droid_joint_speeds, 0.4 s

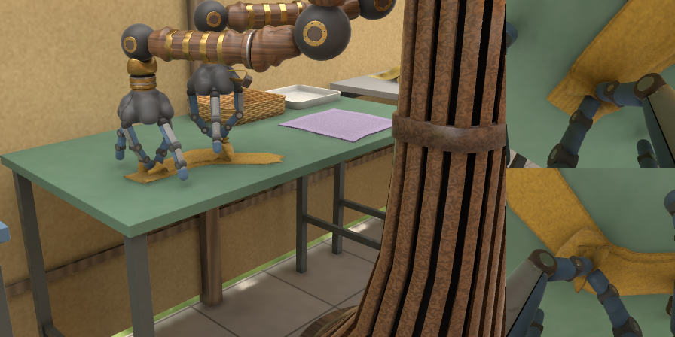R joints -36 21 -28 72 10 -92 12, 422 252 71, -1 -1 -100, 63 78 -2, 0, tips 0 -11 175, 116 0 177, 0 7 173, -116 0 177. L joints 3 -6 23 97 2 -91 71, 450 436 29, 0 0 -100, 12 -99 0, 0, tips 0 22 177, 115 0 177, 0 3 176, -115 0 177. Torso joints 612. Base. Camera -675 1120 459, 70 -63 -33, -67 -74 -2

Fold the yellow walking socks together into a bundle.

[-0.08, 0.21, -0.03, -0.43, 0.10, 0.25, -0.24, 1.00, 0.000, 0.000, 0.000, 0.000, 0.000, 0.000, 0.000, 0.000, 0.000, 0.000, 0.000, 0.000, 0.00, 0.00, 0.00, 0.00, 0.00, 0.00, 0.00, 1.00, 0.000, 0.000, 0.000, 0.000, 0.000, 0.000, 0.000, 0.000, 0.000, 0.000, 0.000, 0.000, 0.000, 0.000, 0.000, 0.000]
